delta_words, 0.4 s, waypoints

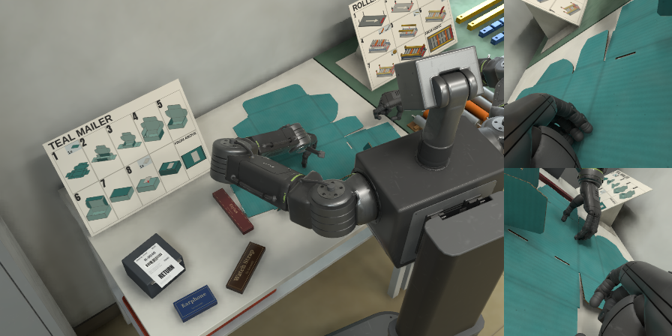R 354 1349 1326, -21 98 -6, -97 -21 -9, 18, tips 14 18 90, 14 61 91, 6 36 63, -8 34 55, -18 33 50. L 106 1377 1208, 0 100 0, -37 0 -93, 56, tips 11 -4 104, 18 -73 105, 3 -72 104, -10 -75 102, -24 -76 91. Base. Camera 1391, -4 76 65, 100 5 0

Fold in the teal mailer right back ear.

R left 83 down 14 away 44 tipnear 4 cw 9 tipleft 8 close 1t500501500i500499500m500500500r500500500l500500500 L left 1 down 12 near 2 tipnear 1 close 1t501498501i500499500m500499501r500500500 B500500500
